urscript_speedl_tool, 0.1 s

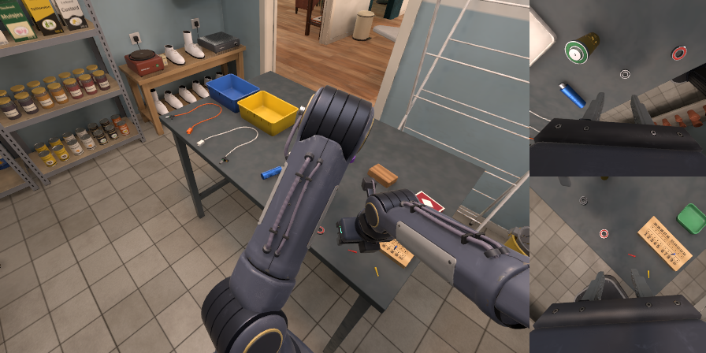R 214 576 348, -1 95 32, 100 0 5, 48. L 106 620 584, -29 96 0, 0 0 -100, 48. Camera 1513, 0 71 70, 100 0 0

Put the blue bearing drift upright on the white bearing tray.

speedl(in_tool([0.170, -0.066, 0.130, 0.00, 0.00, 0.00]), a=5) # right
rq_move(144) # right
speedl(in_tool([-0.097, -0.230, 0.000, -0.26, 0.07, -0.77]), a=5) # left
rq_move(144) # left
